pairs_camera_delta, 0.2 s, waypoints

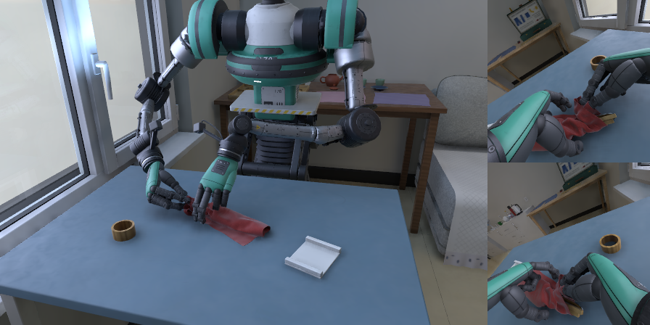R -148 97 905, 85 53 -6, -39 53 -76, 0, tips 14 39 126, 24 48 125, 7 51 127, -10 43 56, -22 42 51. L -90 117 903, -15 88 45, 35 -38 86, 68, tips 15 -6 124, 24 -88 125, 7 -88 125, -10 -40 66, -21 -39 60. Base. Camera 478, -3 -92 -39

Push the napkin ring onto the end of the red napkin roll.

R: position x=+0 y=+0 z=+1 thumb thumb_x=+2 thumb_y=+15 thumb_z=-5 index index_x=-2 index_y=-4 index_z=-2 middle middle_x=-1 middle_y=-8 middle_z=-4 ring ring_x=-1 ring_y=+0 ring_z=+0 little little_x=+1 little_y=-1 little_z=+1 | L: position x=-3 y=+0 z=+3 rotation rx=-0.3 ry=+1.8 rz=-0.3 grip=+7 thumb thumb_x=+0 thumb_y=+4 thumb_z=+0 index index_x=+0 index_y=-3 index_z=+0 middle middle_x=+0 middle_y=-3 middle_z=+0 ring ring_x=+0 ring_y=+0 ring_z=+0 little little_x=+1 little_y=+0 little_z=+0 | base forward=+0 left=+0 turn_left=+0.0
